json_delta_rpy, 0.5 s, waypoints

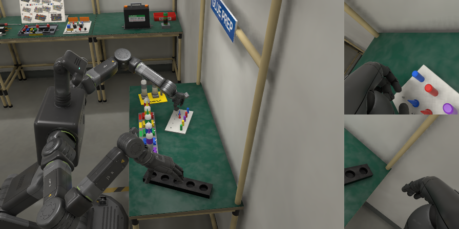R 450 -368 1022, 0 0 -100, 100 9 0, 96, tips 15 -12 123, 21 106 124, 4 106 125, -13 107 122, -28 104 102. L 602 368 802, 0 0 -100, -57 -82 0, 11, tips 17 -29 107, 17 -65 108, 6 -44 74, -10 -40 66, -21 -39 59. Base. Camera 401 -1154 1898, 8 80 -60, 99 -10 0

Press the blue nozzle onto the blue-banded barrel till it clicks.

{"right": {"position": {"x": 0.0, "y": -0.1, "z": 0.1}}, "left": {"position": {"x": 1.7, "y": -1.6, "z": -14.8}, "rotation": {"roll": 0.0, "pitch": -0.2, "yaw": 0.0}, "thumb": {"thumb_x": -0.1, "thumb_y": 0.9, "thumb_z": -0.7}, "index": {"index_x": 0.0, "index_y": 0.5, "index_z": -0.1}, "middle": {"middle_x": -0.1, "middle_y": 0.2, "middle_z": -0.1}, "ring": {"ring_x": 0.0, "ring_y": -0.1, "ring_z": 0.0}, "little": {"little_x": 0.2, "little_y": 0.1, "little_z": 0.0}}, "base": {"forward": 0.0, "left": -0.2, "turn_left": 0.0}}
